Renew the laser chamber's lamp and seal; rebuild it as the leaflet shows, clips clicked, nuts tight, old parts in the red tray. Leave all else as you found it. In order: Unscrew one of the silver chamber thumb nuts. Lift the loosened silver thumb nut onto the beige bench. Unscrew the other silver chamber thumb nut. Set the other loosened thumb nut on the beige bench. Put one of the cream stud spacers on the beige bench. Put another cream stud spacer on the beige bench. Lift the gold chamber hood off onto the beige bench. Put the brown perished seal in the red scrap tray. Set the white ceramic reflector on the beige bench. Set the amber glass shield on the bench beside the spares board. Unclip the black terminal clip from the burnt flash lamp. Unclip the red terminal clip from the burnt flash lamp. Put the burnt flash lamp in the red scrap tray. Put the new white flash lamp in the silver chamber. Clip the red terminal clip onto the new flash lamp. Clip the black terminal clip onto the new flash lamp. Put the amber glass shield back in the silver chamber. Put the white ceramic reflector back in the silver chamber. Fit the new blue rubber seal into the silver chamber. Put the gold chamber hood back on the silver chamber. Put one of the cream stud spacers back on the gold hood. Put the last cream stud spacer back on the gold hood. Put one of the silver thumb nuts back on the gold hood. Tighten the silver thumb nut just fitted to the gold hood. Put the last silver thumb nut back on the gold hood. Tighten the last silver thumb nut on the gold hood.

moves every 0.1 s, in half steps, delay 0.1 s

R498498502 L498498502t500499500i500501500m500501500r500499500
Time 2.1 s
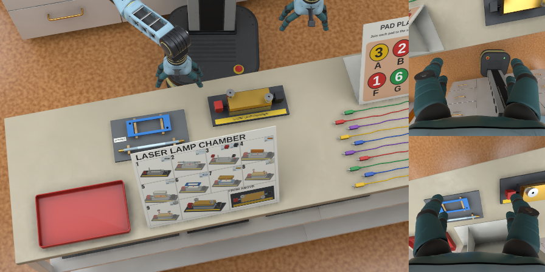C567 R471911474500600500600500500112t519434631i519566631m481566631r481434631e427876533 L567887509500600500400500500111t519566631i519434631m481434631r481566631e604826577

R500496510 L494498503t500488500i500512500m500512500r500488500
R502490524498500498500e478494503 L486498504t500488500r500488500
R504478550e459486507 L475498508t500489500i500511500m500511500r500489500
R506466576e439468512 L461498510t500489500i500511500m500511500r500489500
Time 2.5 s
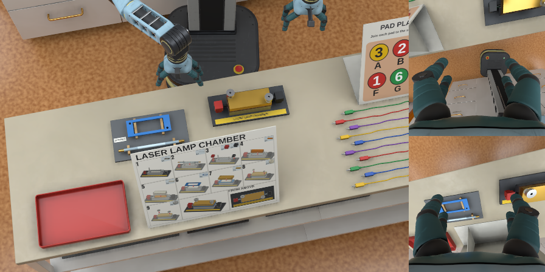C567 R471910475500600500600500500112t519434631i519566631m481566631r481434631e426876533 L566887509500600500400500500094t519555631i519444631m481444631r481556631e603826576

R510458598e435456514 L446496515t500489500i500511500m500511500r500489500e485494484
R512454612e436442518 L434496517t500489500i500511500m500511500r500489500e484498478
R513452615e443432521 L430496517t500489500i500511500m500511500r500489500e486500474
R513454615e451424524 L432498517t500489500i500511500m500511500r500489500e487504472
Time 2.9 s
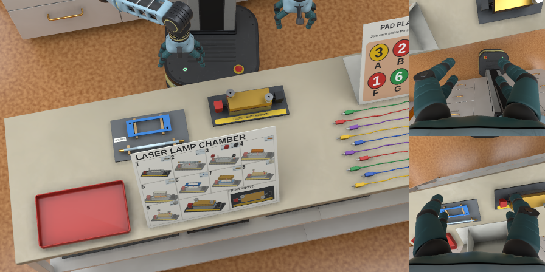C567 R473904490500600498600500500112t519434631i519566631m481566631r481434631e415870535 L557887511500600500400500500069t519542631i519456631m481456631r481544631e601824575

R510460602e461428524 L442498515t500489500i500511500m500511500r500489500e490506473
R507466584e473438521 L455498511t500490500i500512500m500512500r500488500e492508477
R505478558e484458515 L471498509t500495500i500506500m500506500r500495500e495506485
R501486532 Lt500496500i500506500m500506500r500494500
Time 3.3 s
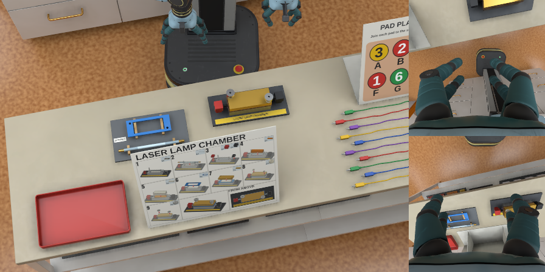C567 R475897507500600498600500500112t519434631i519566631m481566631r481434631e407857540 L548887513500600500400500500041t519528632i519470632m481470632r481530632e599825570

Lt500494498i500507498m500507498r500493498
Lt500486496i500520494m500520494r500480494
Lt500501500i500501500m500501500r500499500
hold
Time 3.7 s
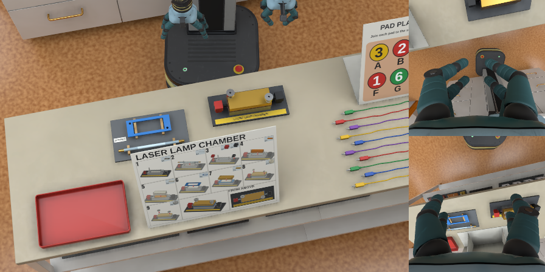C567 R475897508500600499600500500112t519434631i519566631m481566631r481434631e407856541 L547887513500600500400500500021t519519629i519481629m481481629r481519629e599825570

Lt500507502
hold
hold
R499498504 L499498504
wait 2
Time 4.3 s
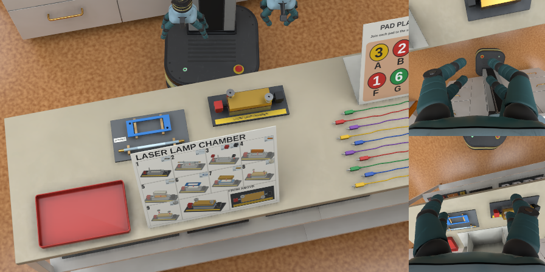C567 R475897508500600500600500500112t519434631i519566631m481566631r481434631e407856541 L547887513500600500400500500035t519526631i519474631m481474631r481526631e599825570

hold
hold
R500500502 B501499501
B505494506
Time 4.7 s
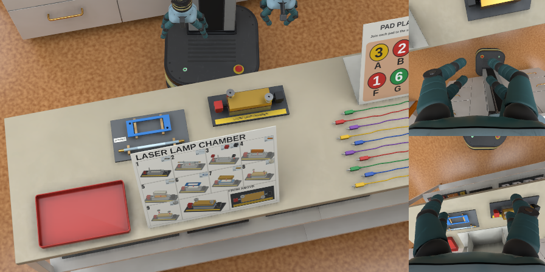C567 R475896509500600500600500500112t519434631i519566631m481566631r481434631e406856540 L547886514500600500400500500035t519526631i519474631m481474631r481526631e599825570

B512485516
B521475528
B529466538
B536458545
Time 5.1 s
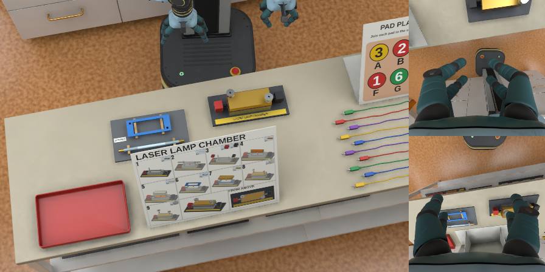C567 R475896502500600499600500505112t519434631i519566631m481566631r481434631e404856532 L546886511500600500400500494035t519526631i519474631m481474631r481526631e595825569

B540453551
B543451554
B544450555
B543452554
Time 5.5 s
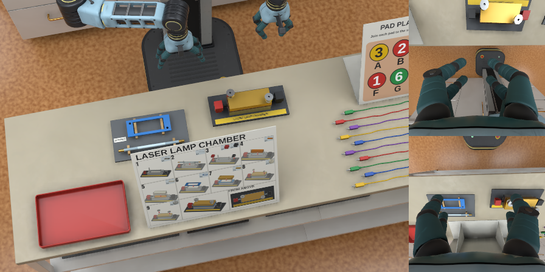C567 R472897482500600500598500520112t519434631i519566631m481566631r481434631e399856504 L542886502500600500402500480035t519526631i519474631m481474631r481526631e583825567

B539456550
B533461543
B526468534
B519478524
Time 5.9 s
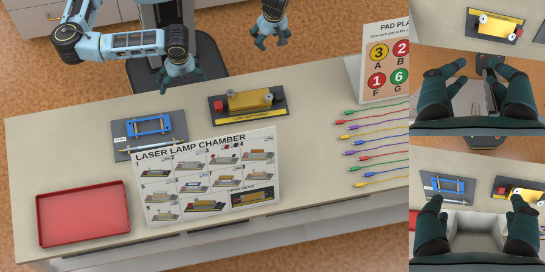C567 R474897464500600500594500533112t519434631i519566631m481566631r481434631e399856474 L540887492500600500406500467035t519526631i519474631m481474631r481526631e571825564

B510489513
hold
hold
hold
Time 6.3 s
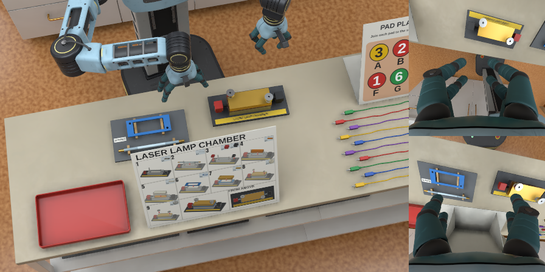C567 R475897460500600500593500536112t519434631i519566631m481566631r481434631e399856465 L540887491500600500407500463035t519526631i519474631m481474631r481526631e568825563

hold
hold
R501486492498484498500
R504470487493464497500
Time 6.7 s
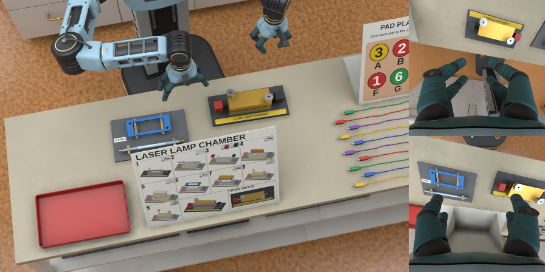C567 R475897460500600500593500536112t519434631i519566631m481566631r481434631e399856465 L540887491500600500407500464035t519526631i519474631m481474631r481526631e568825562

R507446468487434496500
R508434448481412497500
R506430424478396500500
R505436406474390500500
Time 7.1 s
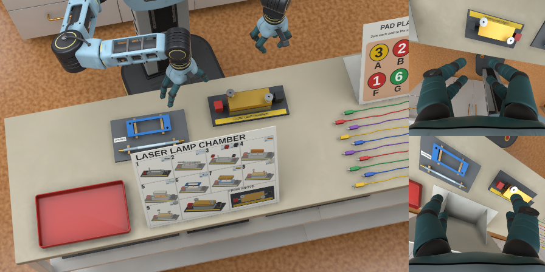C567 R476888454504600494573502568112t519434631i519566631m481566631r481434631e400854465 L540886491500600500407500464035t519526631i519474631m481474631r481526631e568825562

R503444394472388502500
R502452386471388507500
R499460383467388509500
R499466381465390512500
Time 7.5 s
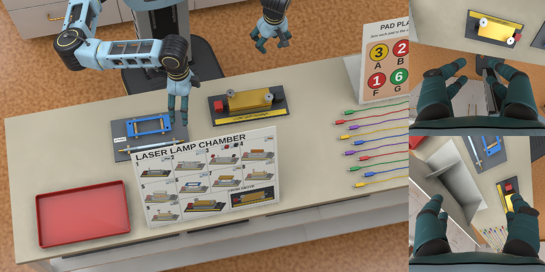C567 R477879436509598484519514597112t519434631i519566631m481566631r481434631e402851466 L540887491500600500407500464035t519526631i519474631m481474631r481526631e568825562

R499470379462390514500
R499474379460392519500
R499476379459394521500
R499480383459398523500
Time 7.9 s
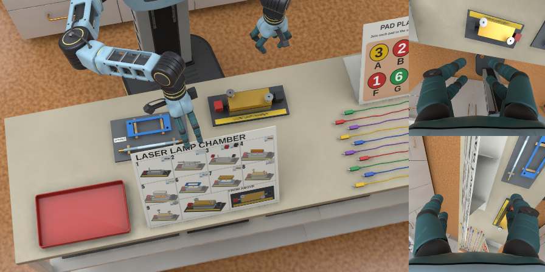C567 R478874416515595474457530585112t519434631i519566631m481566631r481434631e406850466 L540886491500600500407500464035t519526631i519474631m481474631r481526631e568825562

R498482399463414520500
R497486419468432517500
R497490446478452512500
R498494464483468509500
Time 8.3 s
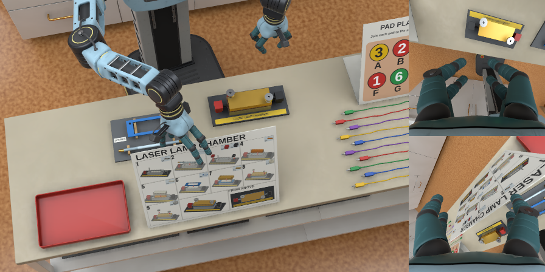C567 R478871400520592465420536548112t519434631i519566631m481566631r481434631e413849467 L540887491500600500407500464035t519526631i519474631m481474631r481526631e568825562

R498496478489480506500
R498498486492488503500
hold
hold
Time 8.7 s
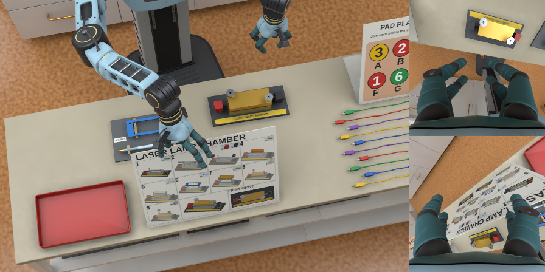C567 R478871395521590462413535536112t519434631i519566631m481566631r481434631e415849467 L540886491500600500407500464035t519526631i519474631m481474631r481526631e568825562

R498498500498500500500
R498498502
hold
hold
hold
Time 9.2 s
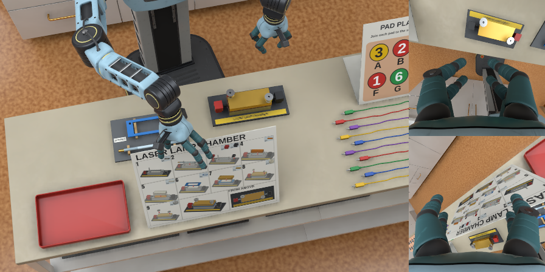C567 R478871395521590462413535535112t519434631i519566631m481566631r481434631e415849467 L540886491500600500407500464035t519526631i519474631m481474631r481526631e568825562

R488502524499484508500
R477506546499468516500
R460512579499444529500
R448518606499426535500
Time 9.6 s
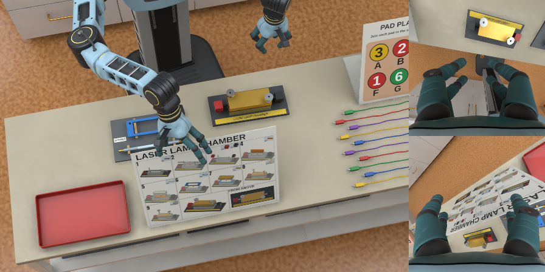C567 R476871399520591463408531526112t519434631i519566631m481566631r481434631e412849466 L540887491500600500407500464035t519526631i519474631m481474631r481526631e568825562

R439526621502412540500
R436530628504406540500
R436534628506402539500
R437538628506402538500
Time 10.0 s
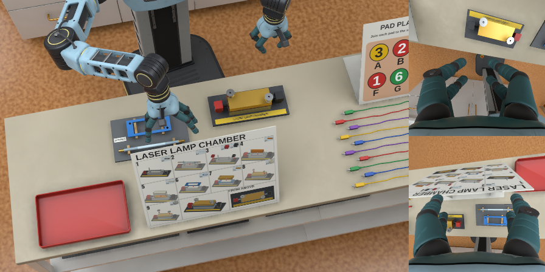C567 R467876418516594471403510479112t519434631i519566631m481566631r481434631e396851466 L540886491500600500407500464035t519526631i519474631m481474631r481526631e568825562

R439542627508400535500e428514518
R439544627509400533500
R439548625513400530500
R439550625513400528500
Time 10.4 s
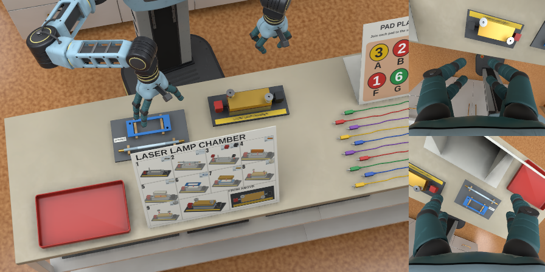C567 R457883439511598481428494431112t519434631i519566631m481566631r481434631e383854469 L540886491500600500407500464035t519526631i519474631m481474631r481526631e568825562

R440552621514400526500
R442554619516400522500
R448550608515408518500
R454544594514420514500
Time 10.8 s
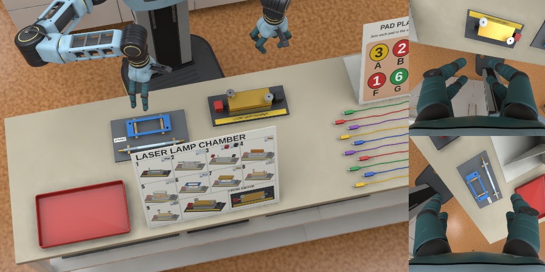C567 R447891458505600492478493403112t519434631i519566631m481566631r481434631e373858473 L540886491500600500407500464035t519526631i519474631m481474631r481526631e568825562

R467534570512440510500
R475522549509458509500
R485514531507474505500
R491508520505484503500
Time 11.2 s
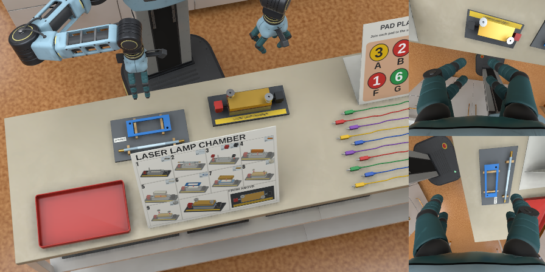C567 R442897469501600498511498401112t519434631i519566631m481566631r481434631e368862476 L540886491500600500407500464035t519526631i519474631m481474631r481526631e568825562

hold
hold
hold
hold
hold
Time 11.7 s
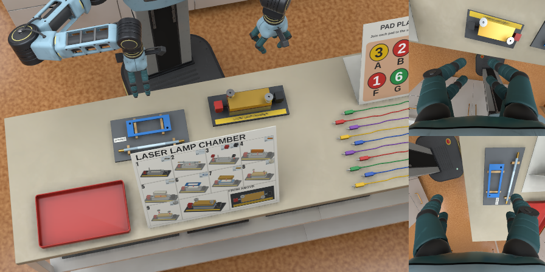C567 R441898471500600500516500401112t519434631i519566631m481566631r481434631e367862476 L540886491500600500407500464035t519526631i519474631m481474631r481526631e568825562

L505498503
L515494508498500498500
L532486513e504498524
L550480520495500497500e504496538
L568474530495500495500e507496554
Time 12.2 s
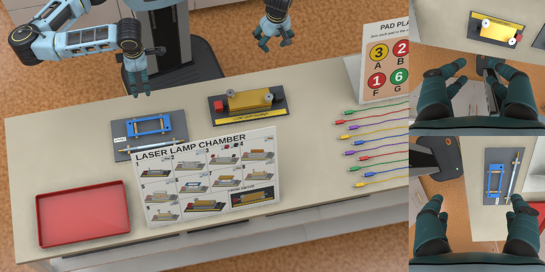C567 R441898471500600500516500401112t519434631i519566631m481566631r481434631e367862476 L544885492501600499407500464035t519526631i519474631m481474631r481526631e569825566

L584470541493502495500e509502567
L595470551491504495500e511510579
R500500502 L601472561491506497500e512520589
L601476571490510500500e515532595
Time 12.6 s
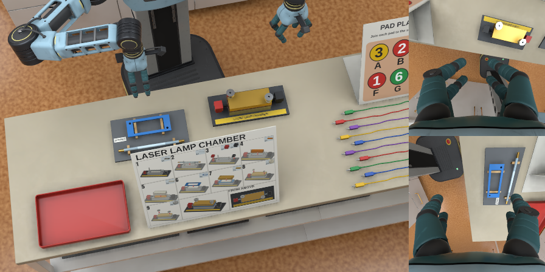C567 R441898471500600500516500401112t519434631i519566631m481566631r481434631e367862476 L557881498502600495406500465035t519526631i519474631m481474631r481526631e570826575

L596484578490514504500e515544595
L584498580489522508500e517558592
L569512576489530510500e519574582
L549526567488538514500e521586569
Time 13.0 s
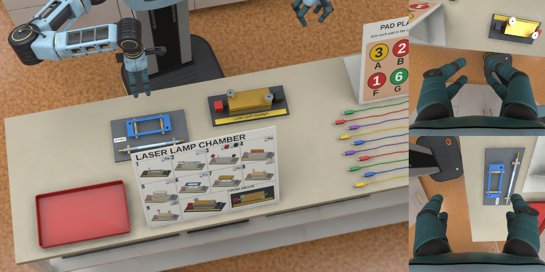C567 R441898471500600500516500401112t519434631i519566631m481566631r481434631e367862476 L572879510498599488404495473035t519526631i519474631m481474631r481526631e573833591

L527538552488548514500e522594551
L505546534486560516500e525600528
L484550513486570514500e529604503
L463548494485580510500e531600481
